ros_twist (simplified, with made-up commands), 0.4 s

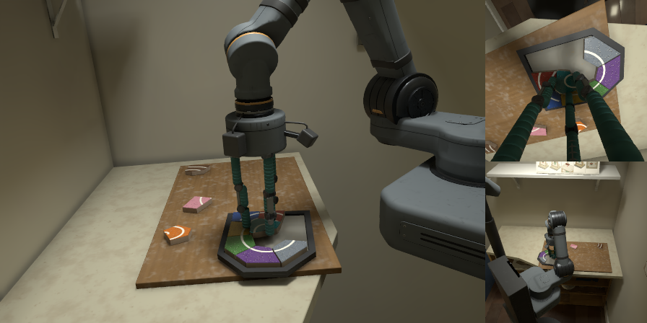R 333 252 898, 1 0 -100, -93 36 -1, 43. Base. Camera -141 721 1243, 70 -64 -33, -69 -72 -8

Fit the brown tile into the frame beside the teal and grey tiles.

twist: {linear: {x: 0.000, y: 0.000, z: 0.001}, angular: {x: 0.00, y: 0.00, z: 0.00}}
gripper: {position: 0.058}
cmd_vel: {linear: {x: 0.000, y: 0.000}, angular: {z: 0.000}}
